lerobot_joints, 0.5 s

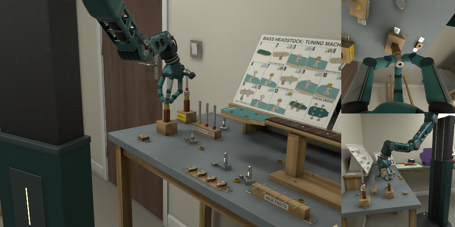R joints -10 43 55 -19 -77 -137, 611 84 983, -18 11 -98, -83 52 21, 19, tips 0 -15 151, 17 10 152, -16 9 152. Torso joints 815. Base. Camera -754 -760 1362, 82 50 -26, 52 -85 0
{"j1.pos": -10.5, "j2.pos": 43.0, "j3.pos": 54.5, "j4.pos": -18.8, "j5.pos": -76.9, "j6.pos": -136.6, "grip.pos": 13, "thumb_x.pos": 0.0, "thumb_y.pos": -15.2, "thumb_z.pos": 151.3, "index_x.pos": 16.6, "index_y.pos": 9.6, "index_z.pos": 151.8, "middle_x.pos": -16.2, "middle_y.pos": 9.4, "middle_z.pos": 152.3, "t1.pos": 815.4, "forward.pos": 0.0, "left.pos": 0.0, "turn_left.pos": 0.0}

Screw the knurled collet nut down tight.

{"j1.pos": -11.1, "j2.pos": 48.5, "j3.pos": 43.6, "j4.pos": -26.9, "j5.pos": -99.1, "j6.pos": -77.3, "grip.pos": 3, "thumb_x.pos": 0.0, "thumb_y.pos": -5.2, "thumb_z.pos": 146.3, "index_x.pos": -0.4, "index_y.pos": 0.6, "index_z.pos": 142.8, "middle_x.pos": 1.8, "middle_y.pos": 0.3, "middle_z.pos": 142.3, "t1.pos": 815.4, "forward.pos": 0.0, "left.pos": 0.0, "turn_left.pos": 0.0}
